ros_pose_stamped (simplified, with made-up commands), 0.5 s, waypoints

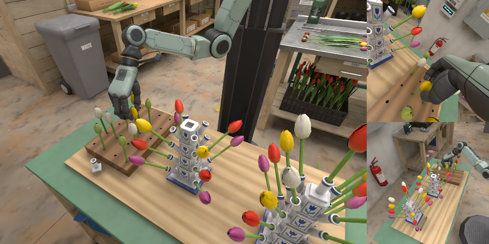R 571 -311 973, -3 3 -100, 100 0 -3, 33, tips 19 30 149, 30 82 150, 8 82 150, -13 48 79. Camera 1029 113 1431, -68 -32 -66, -41 91 -2
pose: {position: {x: 0.5710, y: -0.3114, z: 0.9727}, orientation: {x: -0.705, y: -0.708, z: -0.002, w: 0.020}}
gripper: {position: 0.0333}
thumb: {thumb_x: 0.0193, thumb_y: 0.0300, thumb_z: 0.1486}
index: {index_x: 0.0304, index_y: 0.0824, index_z: 0.1499}
middle: {middle_x: 0.0083, middle_y: 0.0824, middle_z: 0.1499}
ring: {ring_x: -0.0134, ring_y: 0.0482, ring_z: 0.0794}

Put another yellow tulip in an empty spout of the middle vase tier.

pose: {position: {x: 0.5713, y: -0.3106, z: 0.9686}, orientation: {x: -0.706, y: -0.708, z: -0.002, w: 0.019}}
gripper: {position: 0.0300}
thumb: {thumb_x: 0.0198, thumb_y: 0.0312, thumb_z: 0.1486}
index: {index_x: 0.0304, index_y: 0.0812, index_z: 0.1499}
middle: {middle_x: 0.0083, middle_y: 0.0793, middle_z: 0.1497}
ring: {ring_x: -0.0134, ring_y: 0.0474, ring_z: 0.0798}
